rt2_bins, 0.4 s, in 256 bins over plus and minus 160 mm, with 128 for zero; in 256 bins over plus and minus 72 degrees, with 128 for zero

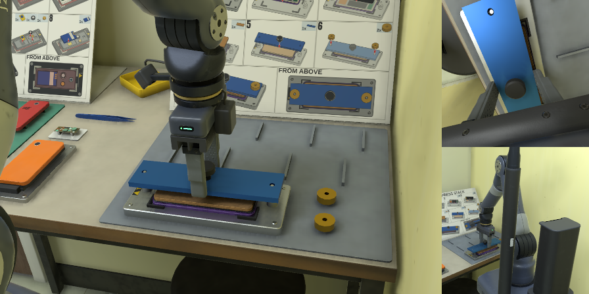R 436 -11 54, 0 0 -100, 97 24 0, 58. Base. Camera -53 -324 458, 73 43 -53, 47 -88 -6

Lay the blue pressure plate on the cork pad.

0 128 128 119 128 128 128 144 128 128 128
